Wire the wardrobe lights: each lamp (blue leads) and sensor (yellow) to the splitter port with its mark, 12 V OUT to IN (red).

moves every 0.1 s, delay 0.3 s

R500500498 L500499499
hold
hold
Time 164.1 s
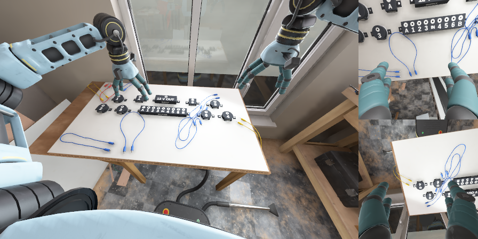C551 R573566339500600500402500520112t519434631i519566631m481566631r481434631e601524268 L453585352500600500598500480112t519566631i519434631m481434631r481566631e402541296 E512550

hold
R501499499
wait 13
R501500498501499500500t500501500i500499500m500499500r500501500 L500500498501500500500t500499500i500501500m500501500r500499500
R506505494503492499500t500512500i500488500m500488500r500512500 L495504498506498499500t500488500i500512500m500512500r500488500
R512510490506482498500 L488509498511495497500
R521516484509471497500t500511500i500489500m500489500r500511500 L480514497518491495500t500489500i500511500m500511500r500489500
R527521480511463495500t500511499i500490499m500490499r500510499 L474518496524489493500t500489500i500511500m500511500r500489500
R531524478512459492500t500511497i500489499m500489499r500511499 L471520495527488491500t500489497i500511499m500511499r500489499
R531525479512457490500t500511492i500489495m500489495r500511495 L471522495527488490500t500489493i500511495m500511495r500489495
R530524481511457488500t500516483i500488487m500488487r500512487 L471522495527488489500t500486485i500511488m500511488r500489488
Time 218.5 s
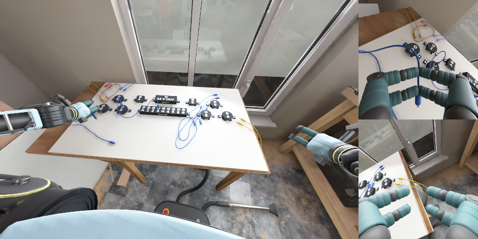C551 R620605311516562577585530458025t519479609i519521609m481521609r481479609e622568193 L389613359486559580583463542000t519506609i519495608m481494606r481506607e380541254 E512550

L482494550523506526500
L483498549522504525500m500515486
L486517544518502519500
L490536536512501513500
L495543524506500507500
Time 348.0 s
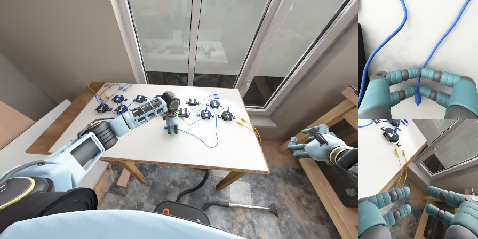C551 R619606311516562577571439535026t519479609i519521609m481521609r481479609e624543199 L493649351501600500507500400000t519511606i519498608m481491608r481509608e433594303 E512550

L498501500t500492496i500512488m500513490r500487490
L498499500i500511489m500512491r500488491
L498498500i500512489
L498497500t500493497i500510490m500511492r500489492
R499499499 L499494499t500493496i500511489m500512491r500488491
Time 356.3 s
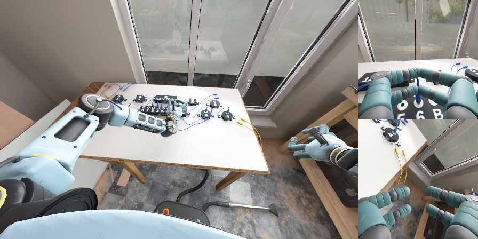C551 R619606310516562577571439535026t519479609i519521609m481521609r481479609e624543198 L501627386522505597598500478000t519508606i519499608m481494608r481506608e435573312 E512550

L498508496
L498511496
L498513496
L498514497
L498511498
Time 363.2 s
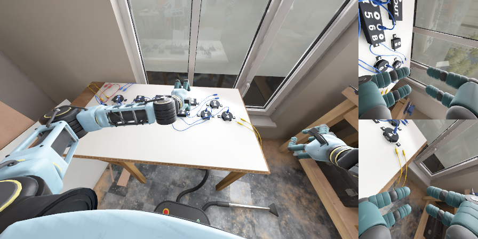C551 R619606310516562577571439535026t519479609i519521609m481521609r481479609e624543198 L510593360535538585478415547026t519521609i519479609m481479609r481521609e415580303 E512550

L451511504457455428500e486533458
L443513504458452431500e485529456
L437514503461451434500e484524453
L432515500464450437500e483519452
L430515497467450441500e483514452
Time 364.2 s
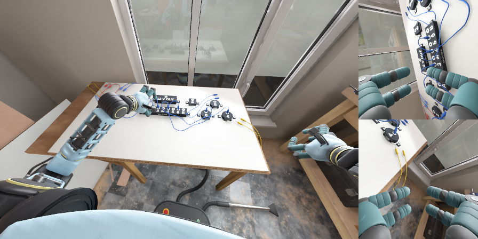C551 R620606311516562577571439535026t519479609i519521609m481521609r481479609e624543198 L464604359534557575494581441026t519521609i519479609m481479609r481521609e401606262 E512550

L450502486487465470500e489492470
L457500487490470475500e491491475
L464499488492475480500e492491479
L472498490494480484500e493492484
L480498493496485489500e495493489
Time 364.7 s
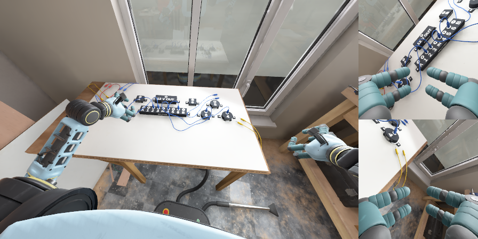C551 R620606311516562577571439535026t519479609i519521609m481521609r481479609e625543199 L439607354524560576566548442026t519521609i519479609m481479609r481521609e396604249 E512550

L487498495498490493500e497496493
hold
hold
hold
hold
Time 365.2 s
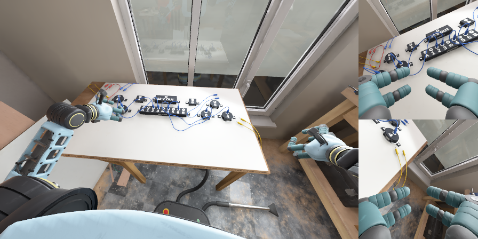C551 R620606311516562577571439535026t519479609i519521609m481521609r481479609e625543199 L427606350516562577590523462026t519521609i519479609m481479609r481521609e394601241 E512550

hold
hold
L500499500
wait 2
L500500499
hold
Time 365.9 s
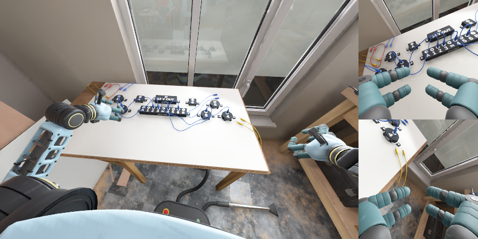C551 R620606311516562577571439535026t519479609i519521609m481521609r481479609e625543199 L427606350516562577590523463026t519521609i519479609m481479609r481521609e393600242 E512550

hold
B501500503
B504502513
B510506530
B515509547
B519511558
B521512564
B522513565
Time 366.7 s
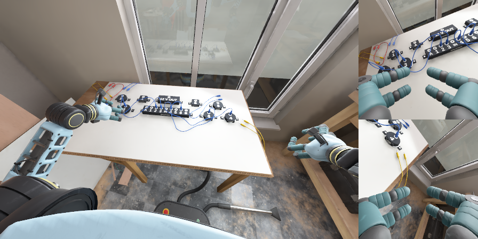C551 R619606311516562577571439535026t519479609i519521609m481521609r481479609e624543200 L427606351515562577590524463026t519521609i519479609m481479609r481521609e393601243 E512550

B520512560
B516509550
B511506535
B505503517
B504501511
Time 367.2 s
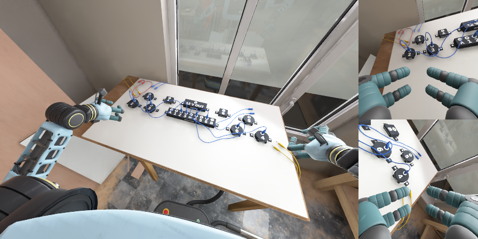C551 R620606311516562577571439535026t519479609i519521609m481521609r481479609e625543198 L427606350516562577590523463026t519521609i519479609m481479609r481521609e393600241 E512550

B508501521
B515503539
B521504553
B525505562
B526505565
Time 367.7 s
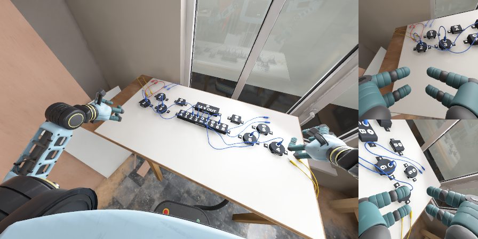C550 R620606311516562577571438535026t519479609i519521609m481521609r481479609e624543200 L427606351516562577590524463026t519521609i519479609m481479609r481521609e393601243 E512550

B524505561
B520504551
B514503536
B507501519
hold
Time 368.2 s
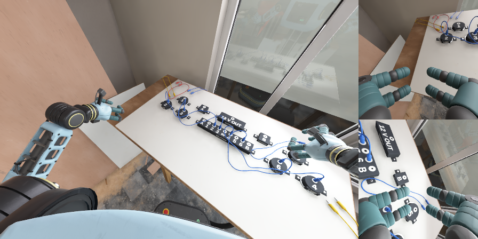C551 R620606310516562577571439535026t519479609i519521609m481521609r481479609e625543201 L427606350516562577590523463026t519521609i519479609m481479609r481521609e393600240 E512550

hold
hold
hold
hold
hold
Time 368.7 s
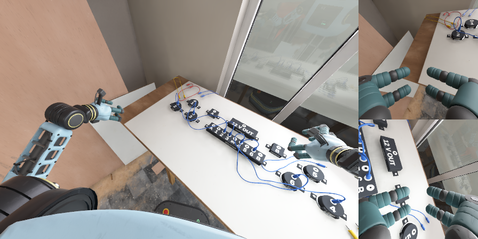C551 R620606310516562577571439535026t519479609i519521609m481521609r481479609e624543199 L427606350516562577590523463026t519521609i519479609m481479609r481521609e394600241 E512550

hold
hold
E488503
E462510
E428519
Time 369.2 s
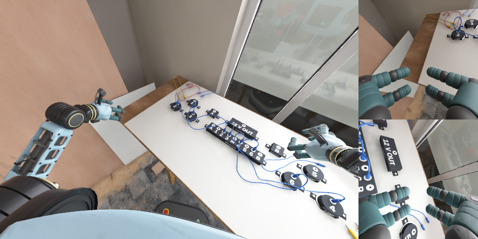C551 R620606311516562577571439535026t519479609i519521609m481521609r481479609e625543199 L427606350516562577590523463026t519521609i519479609m481479609r481521609e394600242 E512550

E398527
E381531
E381531
E400526
E434517
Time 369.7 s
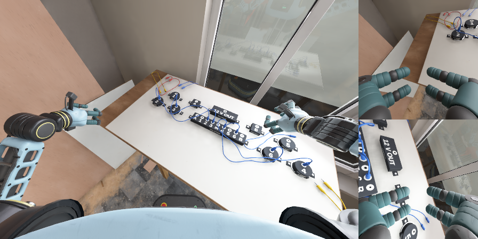C555 R590604343492562578557439555026t519479609i519521609m481521609r481479609e628542238 L394605323492562578597523492026t519521609i519479609m481479609r481521609e395599209 E494555

hold
hold
hold
hold
hold
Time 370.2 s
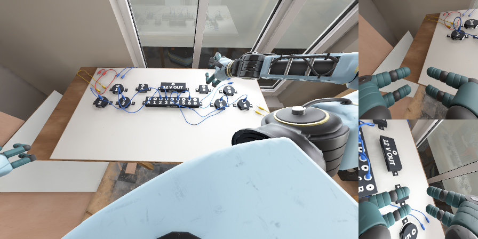C562 R537602370461562568530439573026t519479609i519521609m481521609r481479609e615540289 L367603272461562568592523532026t519521609i519479609m481479609r481521609e413597168 E470561

hold
R506502503496498496500
R512505508492496492500
R519509514486494488500
R522511517482491485500t500505500i500495500m500495500r500505500
R525511519479489484500
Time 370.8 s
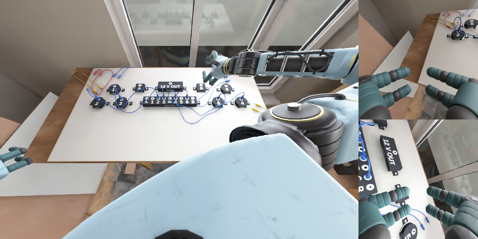C562 R536603371461565565526440575026t519479609i519521609m481521609r481479609e614538292 L366603270460562567591523533026t519521609i519479609m481479609r481521609e414597167 E470561

R525511518478488484500i500495500m500495500
R526511517478487485500t500503498i500495497m500495497r500505497
R526512517478487486500t500501500i500499500m500499500r500501500
R527511517477486486500
R527512517477487487500
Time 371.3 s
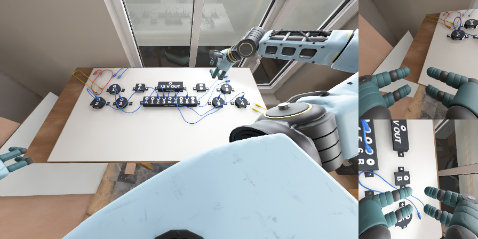C562 R546608378470586542505457590017t519484609i519517609m481517609r481483609e611541299 L366603270460562567591523533026t519521609i519479609m481479609r481521609e414597167 E470561

R528516517477487488500
R528522517478488489500
R524536515484491491500
R519548512492495494500
R515547509498498496500
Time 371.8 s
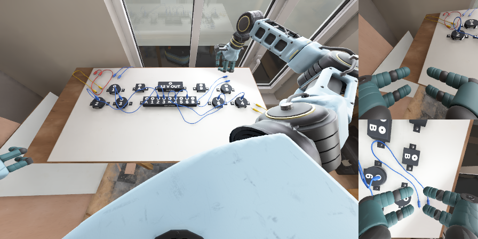C562 R558614385483598504479492598015t519485609i519516609m481516609r481485609e600562314 L366603270460562567591523533026t519521609i519479609m481479609r481521609e414597167 E470561

R512537507
R508521504
hold
hold
hold
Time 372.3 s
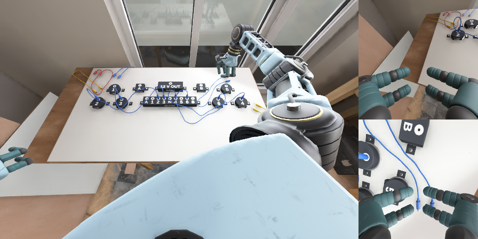C562 R567633391489599487471509595015t519485609i519516609m481516609r481485609e585573322 L366602270460562567591523533026t519521609i519479609m481479609r481521609e415597167 E470561

hold
hold
R501499500
R501499501
hold
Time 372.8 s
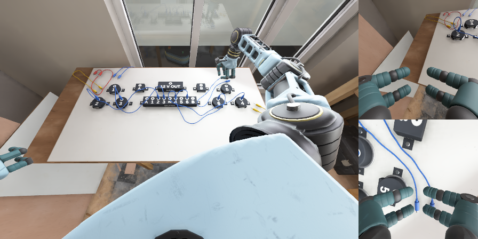C562 R568634391491599488471509595015t519485609i519516609m481516609r481485609e586573322 L366603270460562567591523533026t519521609i519479609m481479609r481521609e415597167 E470561

hold
hold
R505506495500498500500t500504500i500496500m500496500r500504500
R509512493500497500500t500503498i500495497m500495497r500505497
R509517494500497500500t500503500i500496500m500496500r500504500
R505518496t500504497i500494496m500494496r500506496
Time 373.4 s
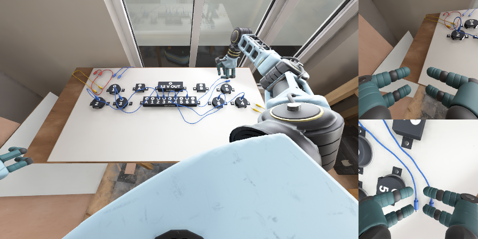C562 R568634392491599488471508595015t519485609i519516609m481516609r481485609e585573323 L366603270460562567591523533026t519521609i519479609m481479609r481521609e415597167 E470561

R501517498t500500501i500501501m500501501r500499501
R500515499t500503498i500495497m500495497r500505497
R500512499t500499502i500502502m500502502r500498502
R501509499i500501502
R500506499r500497503
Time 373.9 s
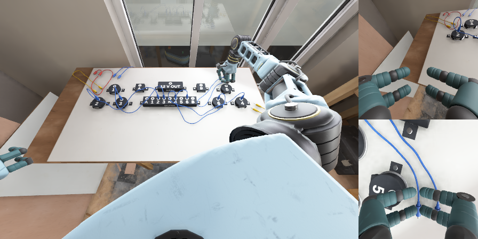C562 R571642390491599488468509594005t519489608i519510607m481510607r481490607e585575322 L366603270460562567591523533026t519521609i519479609m481479609r481521609e414597167 E470561

R500505499
R500506499
Rt500503502i500495501m500496501r500505501
Ri500495500r500505500
Ri500495500m500495500r500505500
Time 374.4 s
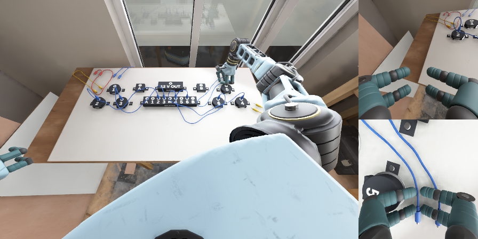C562 R571645391491599487468509594004t519490607i519511609m481511609r481489609e584576323 L366603270460562567591523533026t519521609i519479609m481479609r481521609e415597167 E470561

Rt500503503i500496500m500500499r500500499
Rt500503498i500492494m500492494r500508494
R501504499t500508494i500485486m500485487r500516486
Rt500508493i500484485m500484487r500517486
Rt500505497i500488490m500489492r500512492
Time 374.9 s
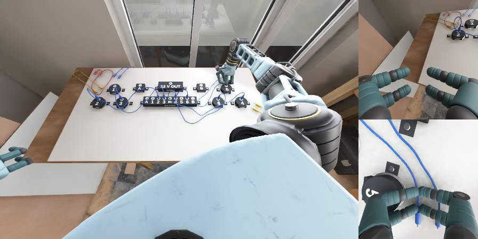C562 R571645390491599487468509594000t519494608i519507610m481509609r481492610e583577323 L366603270460562567592523533026t519521609i519479609m481479609r481521609e415597167 E470561

R501502500t500505497r500512491
R501501499t500506497i500488489m500488491
R501499499t500506496i500487489m500487490r500513490
R501495499i500487488r500513489
R501489499t500507495i500486487m500486489r500514488e505493500
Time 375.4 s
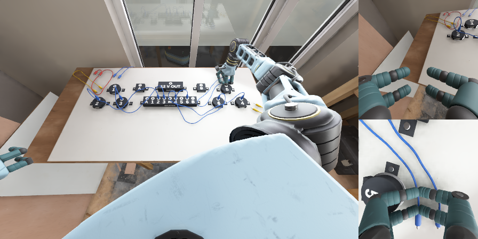C562 R571645390491599488468509594000t519495606i519505609m481506608r481494608e584577322 L366603270460562567592523533026t519521609i519479609m481479609r481521609e415597167 E470561

R501483499m500486488
R501478499i500485486m500485487r500515487
R500476499t500508494r500515486
R500479499i500484485m500484486r500516486
Rm500484485r500516485
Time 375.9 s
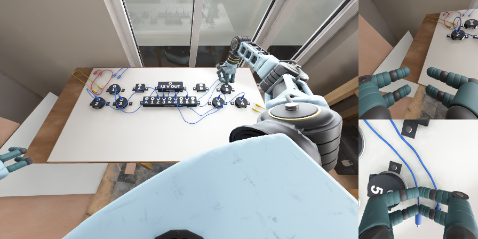C562 R571641390491599488468509594000t519495606i519505609m481506608r481494608e585575322 L366603270460562567591523533026t519521609i519479609m481479609r481521609e414597167 E470561

R500495499t500509493i500484484r500517484
Ri500483483m500483484r500517483
Rm500483483r500518483
Rt500510492i500482482m500482482r500518482
hold
hold
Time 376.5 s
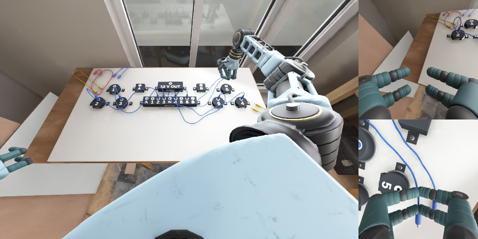C562 R571635390491599488468509594000t519495606i519505609m481506608r481495609e587572321 L366603270460562567591523533026t519521609i519479609m481479609r481521609e415597167 E470561

hold
hold
R500499498
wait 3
R500484499500503499500
R499467499500506499500
R495447497499510499500
R490435493499512499500
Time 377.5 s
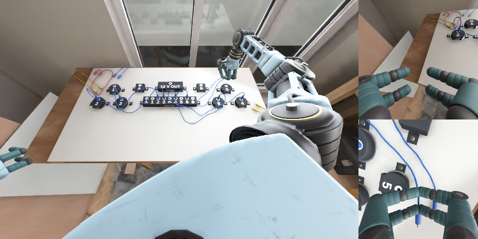C562 R571635390491599488468509594000t519495606i519504609m481506608r481495609e588572321 L366603270460562567591523533026t519521609i519479609m481479609r481521609e415597167 E470561

R479433484498514498500
R469435475498515498500
R461439468498515499500
R459441465498515499500e504487500
R458441465498515499500e499484504
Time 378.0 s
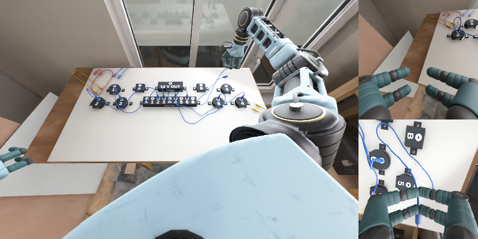C562 R566610387492599489485510598000t519495606i519504609m481506608r481495609e592565320 L366603270460562567591523533026t519521609i519479609m481479609r481521609e414597167 E470561

R458441465498515501500e498482504
R459441466502515507500e503480500
R460441467507516514500
R462441467510516520500
R463441467511515523500
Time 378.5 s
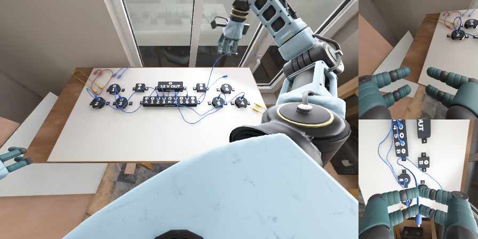C562 R549586374491599490506511599000t519495606i519504609m481506609r481495609e594559320 L366602270460562567591523533026t519521609i519479609m481479609r481521609e414597167 E470561

R463441468511514525500
R463441468511514526500
R463441468510514528500
R464441467509513528500
R464441466508512529500
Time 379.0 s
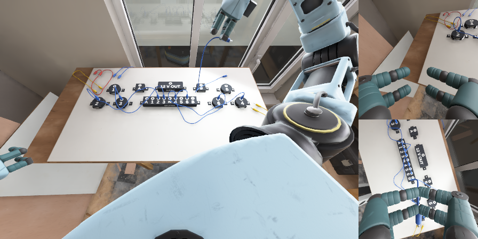C562 R530558359462592512530500595000t519495606i519504609m481506609r481495609e600552315 L366603270460562567591523533026t519521609i519479609m481479609r481521609e414597167 E470561

R464441466509511529500
R464441465511508529500
R464440464513505528500
R463441462515502527500
R462443461516501527500
